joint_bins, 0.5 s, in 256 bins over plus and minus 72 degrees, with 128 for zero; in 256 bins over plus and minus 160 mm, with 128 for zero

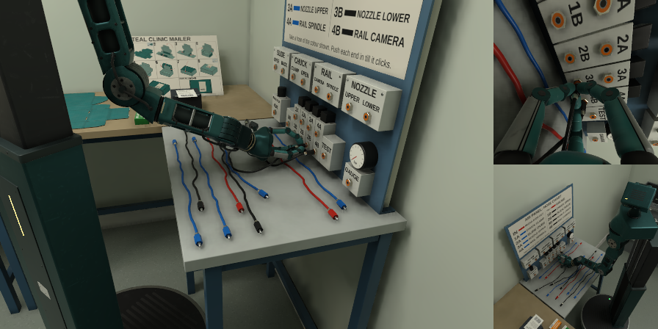R joints 48 1 68 60 -37 -22, 464 -313 50, 74 -66 -14, -40 -59 70, 7, tips 0 -10 153, 9 5 152, -12 7 152. Torso joints 812. Base. Camera -360 -697 444, 73 50 -46, 57 -82 2

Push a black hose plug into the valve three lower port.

125 134 121 126 132 134 71 128 135 121 121 124 118 135 124 117 128 128 128 128
